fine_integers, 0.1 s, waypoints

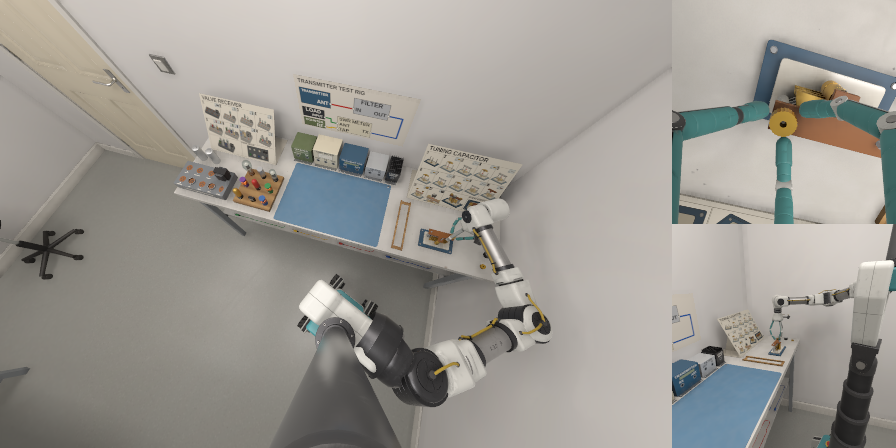R 627 -210 82, 0 0 -100, -13 99 0, 31, tips 0 -22 200, 19 11 199, -19 11 199. Base. Camera 25 26 1104, 28 22 -93, 61 -79 -1
62673,-20993,8206,2049,-31316,-12,3128,0,-2190,19963,1930,1127,19946,-1900,1084,19943,0,0,0

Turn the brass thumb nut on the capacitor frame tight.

62683,-20961,8181,10342,-29622,-19,3131,0,-2122,19918,1934,1140,19940,-1888,1067,19937,5,-44,7
